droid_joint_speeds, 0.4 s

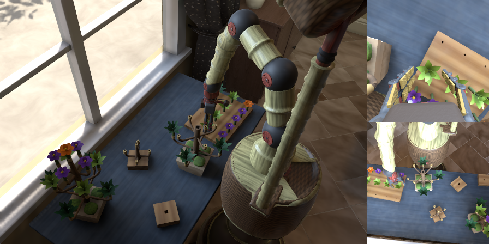R joints 26 21 42 103 1 14 -56, 426 -195 86, -1 1 -100, 48 -88 -1, 80. Torso joints 252. Base. Camera -83 839 1390, 36 -56 -75, -82 -56 3

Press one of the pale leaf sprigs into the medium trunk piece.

[-0.01, 0.00, 0.00, 0.00, -0.04, 0.00, 0.04, 0.68, 0.000, 0.000, 0.000, 0.000]
